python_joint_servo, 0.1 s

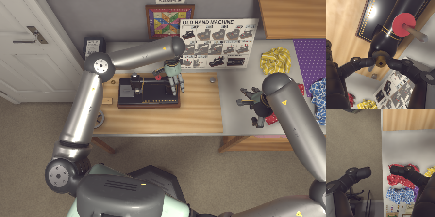R joints 142 33 -133 95 -77 40 114, 544 -270 379, 0 0 -100, 89 45 0, 30, tips 0 -25 129, 23 102 129, 0 23 131, -23 103 129. L joints 110 11 -120 67 -73 28 12, 645 114 219, 0 -1 -100, 68 73 -1, 21, tips 0 21 129, 23 -89 139, 0 -18 130, -23 -89 139. Torso joints 760. Base. Camera 154 -66 1199, 31 14 -94, 40 -92 -1
right.servo_j([2.471, 0.575, -2.320, 1.656, -1.351, 0.700, 1.981])
right.gripper.move(0.030)
right.move_thumb(0.000, -0.025, 0.129)
right.move_index(0.023, 0.102, 0.129)
right.move_middle(0.000, 0.023, 0.131)
right.move_ring(-0.023, 0.103, 0.129)
left.servo_j([1.916, 0.199, -2.090, 1.167, -1.279, 0.490, 0.203])
left.gripper.move(0.021)
left.move_thumb(0.000, 0.021, 0.129)
left.move_index(0.023, -0.089, 0.139)
left.move_middle(0.000, -0.018, 0.130)
left.move_ring(-0.023, -0.089, 0.139)
torso.move(0.760)
base.move(0.000, 0.000, 0.000)

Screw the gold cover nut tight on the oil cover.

right.servo_j([2.472, 0.573, -2.321, 1.653, -1.353, 0.703, 1.978])
right.gripper.move(0.031)
right.move_index(0.023, 0.103, 0.129)
left.servo_j([1.917, 0.197, -2.094, 1.160, -1.277, 0.500, 0.653])
left.move_thumb(0.000, 0.020, 0.128)
left.move_index(0.023, -0.100, 0.131)
left.move_ring(-0.023, -0.101, 0.130)
torso.move(0.759)
